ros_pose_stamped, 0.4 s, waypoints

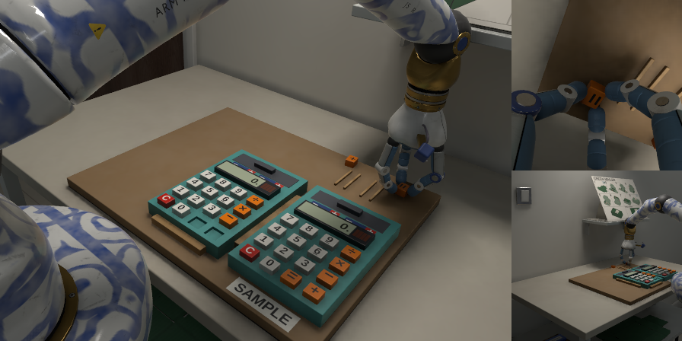R 655 -152 841, 2 -1 -100, 5 100 -1, 21, tips 0 -19 146, 16 9 147, -16 9 147. Base. Camera 17 -328 1252, 66 51 -55, 64 -77 5
pose: {position: {x: 0.6552, y: -0.1523, z: 0.8415}, orientation: {x: 0.025, y: 1.000, z: -0.003, w: 0.011}}
gripper: {position: 0.0210}
thumb: {thumb_x: 0.0000, thumb_y: -0.0192, thumb_z: 0.1464}
index: {index_x: 0.0155, index_y: 0.0090, index_z: 0.1466}
middle: {middle_x: -0.0159, middle_y: 0.0092, middle_z: 0.1466}
base: {forward: 0.0000, left: 0.0000, turn_left: 0.000}

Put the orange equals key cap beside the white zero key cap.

pose: {position: {x: 0.6257, y: -0.1350, z: 0.8818}, orientation: {x: 0.100, y: 0.995, z: 0.001, w: 0.016}}
gripper: {position: 0.0060}
thumb: {thumb_x: 0.0000, thumb_y: -0.0151, thumb_z: 0.1450}
index: {index_x: 0.0087, index_y: 0.0050, index_z: 0.1435}
middle: {middle_x: -0.0105, middle_y: 0.0064, middle_z: 0.1442}
base: {forward: -0.0001, left: 0.0001, turn_left: 0.000}
